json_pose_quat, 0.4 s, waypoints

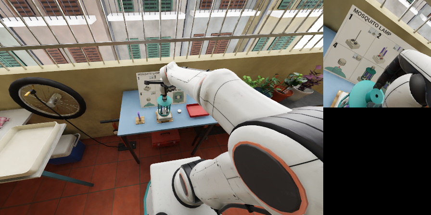R 555 44 1105, 1 0 -100, 99 -15 1, 15, tips 21 40 176, 22 90 178, 9 63 89, -15 60 80, -31 59 73. Base. Head -9 49. Camera 18 145 1615, 65 -10 -75, -15 -99 0
{"arm": {"position": [0.555, 0.044, 1.105], "rotation": [0.002, 0.757, 0.654, 0.002], "gripper": 0.015, "thumb": [0.021, 0.040, 0.176], "index": [0.022, 0.090, 0.178], "middle": [0.009, 0.063, 0.089], "ring": [-0.015, 0.060, 0.080], "little": [-0.031, 0.059, 0.073]}, "base": [0.000, 0.000, 0.000], "head": [-0.151, 0.851]}

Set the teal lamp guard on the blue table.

{"arm": {"position": [0.556, 0.044, 1.167], "gripper": 0.001, "thumb": [0.022, 0.050, 0.174], "index": [0.023, 0.079, 0.175], "middle": [0.009, 0.064, 0.089], "ring": [-0.015, 0.062, 0.079], "little": [-0.031, 0.059, 0.072]}, "head": [-0.152, 0.850]}
